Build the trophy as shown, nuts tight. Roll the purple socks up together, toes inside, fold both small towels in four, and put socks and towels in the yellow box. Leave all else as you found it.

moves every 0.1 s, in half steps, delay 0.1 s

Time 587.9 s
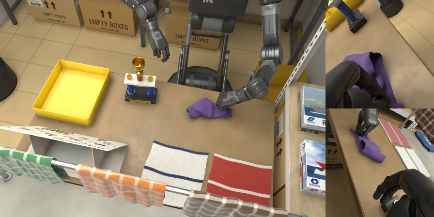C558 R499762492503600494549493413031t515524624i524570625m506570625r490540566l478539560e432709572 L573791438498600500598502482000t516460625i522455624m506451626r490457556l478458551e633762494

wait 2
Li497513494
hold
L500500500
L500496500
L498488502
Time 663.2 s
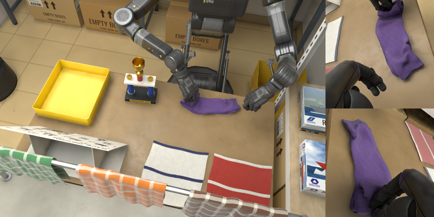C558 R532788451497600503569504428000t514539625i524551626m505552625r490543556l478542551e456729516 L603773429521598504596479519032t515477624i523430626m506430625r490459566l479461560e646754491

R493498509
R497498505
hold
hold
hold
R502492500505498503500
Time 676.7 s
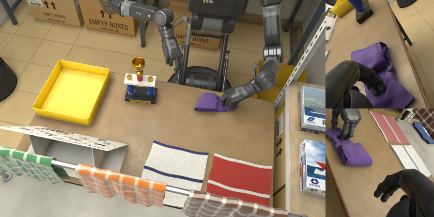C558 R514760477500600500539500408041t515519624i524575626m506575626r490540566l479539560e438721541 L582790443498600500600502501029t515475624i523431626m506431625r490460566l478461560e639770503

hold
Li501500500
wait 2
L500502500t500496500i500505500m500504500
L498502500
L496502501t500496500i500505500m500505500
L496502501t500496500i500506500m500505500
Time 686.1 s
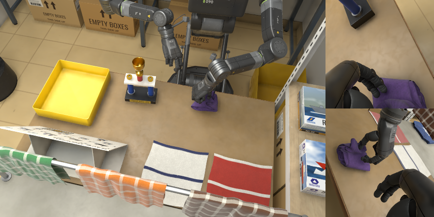C558 R514760477500600500539500408041t515519624i524575626m506575626r490540566l479539560e438721541 L548780443532595500595468501023t515472624i524434625m506434625r490460566l478460558e621736477

L482500501500500536500
L480500501499500535500l501501501
L482500501499500531500e513536520
L484498501500500524500
L486494500501500518500
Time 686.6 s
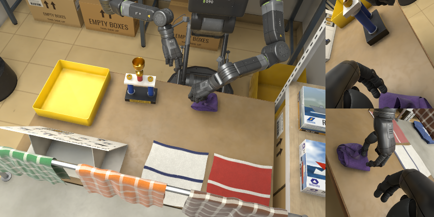C558 R514760477500600500539500408041t515519624i524575626m506575626r490540566l479539560e438721541 L542780443503600500600497501022t515472624i524435625m506435625r490460566l479461560e628745481

L490486502500500512500
L494478503499500508500
L505468503
L509464503
L508474501
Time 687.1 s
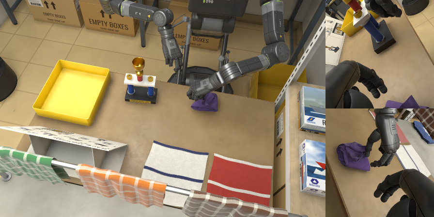C558 R514760477500600500538500408041t515519624i524575626m506575626r490540566l479539560e438721541 L540776443495600500600505501022t515472624i524435625m506435625r490460566l479461560e629747482

hold
hold
L502496502
hold
hold
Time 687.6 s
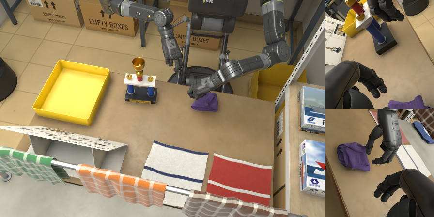C558 R514760477500600500539500408041t515519624i524575626m506575626r490540566l479539560e438721541 L541774443495600500600505501022t515472624i524435625m506435625r490460566l479461560e630745482

hold
L511490502t500506500i500494500m500494500
L520482501500500498500t500510500i500490500m500490500
L535470501501500494500
L543464501501498494500
L551464500501490494500
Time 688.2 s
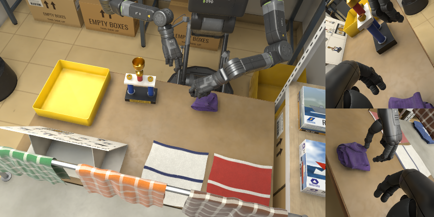C558 R514760477500600500539500408041t515519624i524575626m506575626r490540566l479539560e438721541 L544771443497600500600503501038t515480624i524426625m506426625r490460566l479461560e632744481

L554468497499484496500
L558476493500476498500
L559482491500470500500
L558486493500466500500
L559484491500466500500
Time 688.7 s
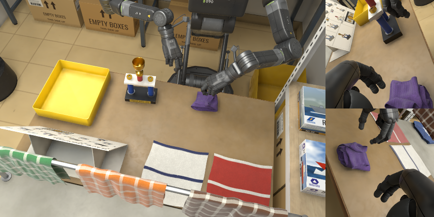C558 R514760477500600500539500408041t515519624i524575626m506575626r490540566l479539560e438721541 L557764441500600500599500516041t515481624i524425625m506425625r490460566l479461560e643742482

L559484491500466500500
L559486491500466500500
L554486493500468500500
L548488494500472500500
L536490496502480500500
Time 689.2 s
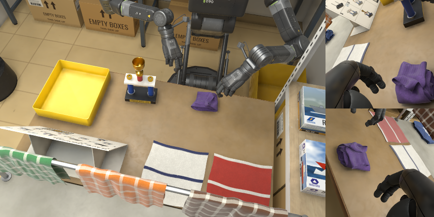C558 R514760477500600500539500408041t515519624i524575626m506575626r490540566l479539560e438721541 L571761439500600499590501544041t515481624i524425625m506425625r490460566l479461560e655742486

L524492496500488498500
L512494500500494498500
hold
hold
hold
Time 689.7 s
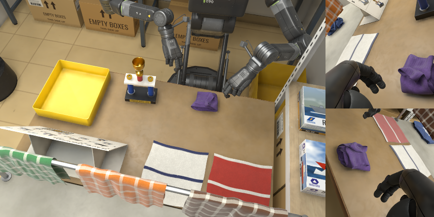C558 R514760477500600500539500408041t515519624i524575626m506575626r490540566l479539560e438721541 L577760438500600500584500554041t515481624i524425625m506425625r490460566l479461560e658741488

Le492510501
Le475534506
Le457556511
Le446562515
Le438560516
L500498500e432554517
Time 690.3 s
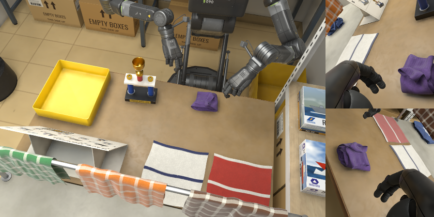C558 R514760477500600500539500408041t515519624i524575626m506575626r490540566l479539560e438722541 L577760438500600500584500554041t515481624i524425625m506425625r490460566l479461560e651750489

L500498502500500500500e428550518
Le426544518
Le426536518
Le447522512
hold
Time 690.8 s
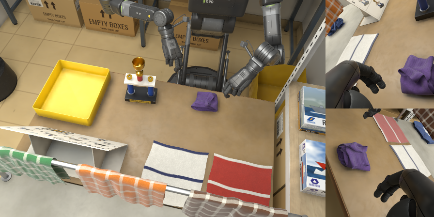C558 R514760477500600500539500408041t515519624i524575626m506575626r490540566l479539560e438721541 L577760438500600500584500554041t515481624i524425625m506425625r490460566l479461560e633762494

hold
hold
L502504502498506502500t500496500i500504500m500503500
L498512502499512504500t500495500i500505500m500505500e519502505
L496522503497518509500t500495500i500505500m500505500e532504507
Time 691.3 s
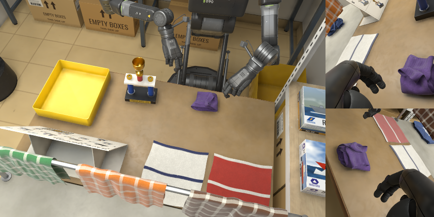C558 R514760477500600500539500408041t515519624i524575626m506575626r490540566l479539560e438721541 L577760438500600500585501553040t515481624i524426625m506425625r490460566l479461560e631763495

L496526501496522511500t500496500i500505500m500505500
L496530501496524511500t500496500i500505500m500505500
L496528503496526511500t500496500i500505500m500505500
L494530503496526511500t500496500i500505500m500505500
L494530503496526511500t500496500i500505500m500505500
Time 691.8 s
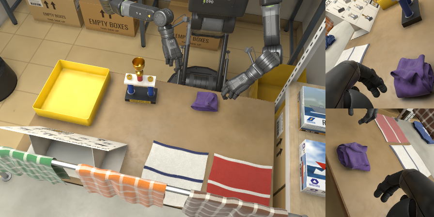C558 R514760477500600500539500408041t515519624i524575626m506575626r490540566l479539560e438721541 L575767438492600497593508536024t515474624i524434625m506434625r490460566l479461560e635765497

L494528501496524511500t500496500i500505500m500505500
L492526501498522511500t500496500i500506500m500505500
L488526504498518511500t500495500i500506500m500505500
L485524505497514509500t500495500i500506500m500505500
L485524505499512508500t500495500i500506500m500505500
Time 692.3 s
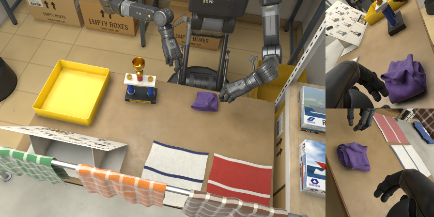C558 R514760477500600500539500408041t515519624i524575626m506575626r490540566l479539560e438721541 L572774438483598497597518516010t515468624i524442626m506442625r490460566l479461560e636767500

L483524505499512508500t500495500i500506500m500505500
L485524505499510506500t500495500m500505500
L485520506499508506500t500495500
L489516506499506506500t500498499m500501499
L490512504499506504500t500491497i499504498m500504498r500500499l500500499
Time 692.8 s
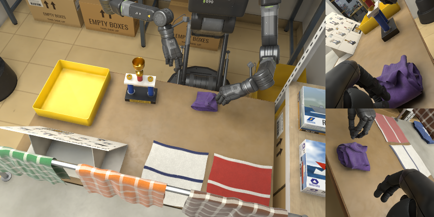C558 R514760477500600500539500408041t515519624i524575626m506575626r490540566l479539560e438721541 L568780439477597498597524507000t515460625i524449626m506449626r490460566l479461560e633769501

L496506501t502482493i497509496m499509496r500500497l500500498
Lt502478491i497510495m499511495l501500497
Lt501488495i498506497m500506497r500500497l501499497
Lt500498499i500502499m500501499r500500497
Lt500499500i500501500m499500500r500500497l500500498
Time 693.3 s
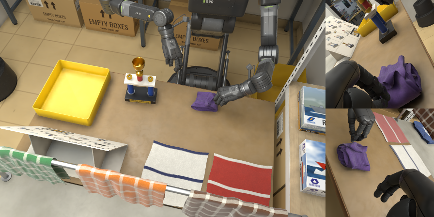C558 R514760477500600500539500408041t515519624i524575626m506575626r490540566l479539560e438721541 L566782439475597499597525504000t515456623i524450625m507451625r490460563l479461557e632770502

L498498502t500499499m499500500l500500498
L490498504r500499498l500499498
L483496507r500498499l500499499e503496495
L479496507e507494493
L479496507r500499501l500500501e503494493
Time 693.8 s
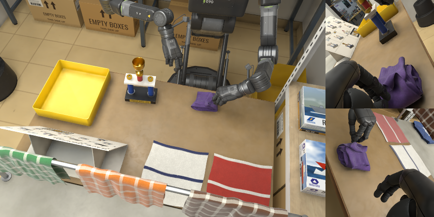C558 R514760477500600500539500408041t515519624i524575626m506575626r490540566l479539560e438721541 L564782439475597499597525504000t515459623i524450626m506450625r490459559l479459554e632769501

L475496508t500492498i498507498m500503498
L475496508500500498500t502480493i496513495m499509495
L475496508501500496500t504470485i494517492m499514491r499500499l500500499e492492491
L475494506501500496500r499500497l500499498e498488486
L475494506499500496500e499486484
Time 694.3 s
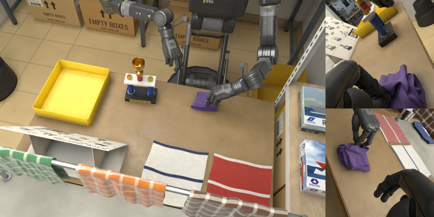C558 R514760477500600500539500408041t515519624i524575626m506575626r490540566l479539560e438721541 L558782441476597499597524504000t515455623i525453625m505452624r490458560l478459554e631768500

L475496506499500494500r500499498l500499498e496488486
L475496508499500492500r500499498e495486485
L475496508501500492500l500500499e493486483
L475498508501500492500r500499499e493484483
L475498506501500492500e491484483
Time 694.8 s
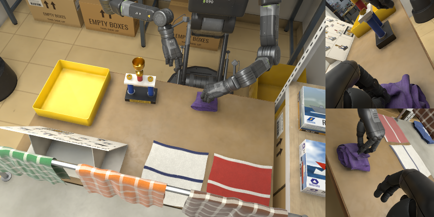C558 R514760477500600500539500408041t515519624i524575626m506575626r490540566l479539560e438721541 L551781443482598499598518504000t515453622i524453625m505453624r490458556l478458552e630765496

L475500506501500492500e489482483
L475500508501500492500e487482484
L475498508499500492500e487482484
L477494508499500492500e487482484
L483488507501498492500l501500499
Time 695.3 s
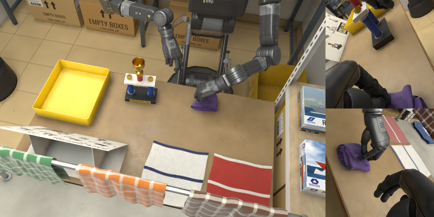C558 R514760477500600500539500408041t515519624i524575626m506575626r490540566l479539560e438721541 L545781444490599499599510504000t515453622i524453625m505453624r490457556l478458551e627760492

L491480506501496494500
L499476504499496496500
L503472504499496496500t503480490i496509495m500509494
L505470505499494496500l500500501
L503474506t503482491m500508495r500499498l500499499
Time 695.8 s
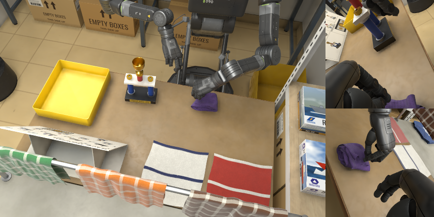C558 R514760477500600500539500408041t515519624i524575626m506575626r490540566l479539560e438721541 L542777445495600499600505507000t515453622i524452625m505453624r490457556l478458551e625757489

L505480503500496498500t502491496i498506498m501504499l500499498
L502486502t501501500i500502500m502499501r500499498
Lt500505501i501500500m503497502r499500500l500500501
L502498502r500501502l501501503
Lm500498501r500502504l501502504
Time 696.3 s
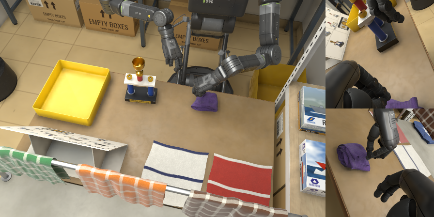C558 R514760477500600500539500408041t515519624i524575626m506575626r490540566l479539560e438721541 L542773445497600499599503510000t515454622i525450626m505453624r490456554l478457549e625755488

Lr500502504
L504496501t499502500i501496501m500497501r500501502
L510490500500494500500t500507500i502495501m500493502r500500502l500500502
L520482499502488500500t499516501i503485502m500486502r500500503l501501504
L534474499502478498500t499521501i501480502m499482502r500501504l500501503
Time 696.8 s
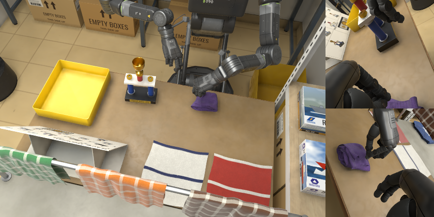C558 R514760477500600500539500408041t515519624i524575626m506575626r490540566l479539560e438721541 L543773445497600499599503511000t515457622i525450625m505451624r490458559l478459553e626755488

L542466497501472496500t500516501i500480501m500483501
L548462496499468496500i499489499m501489500r500500502l500500502
L548464494500468498500i499494499r500500502
L548470494500468498500t500500501i499499498m501499499r500500502
L549476492502468498500i499500499l500500501
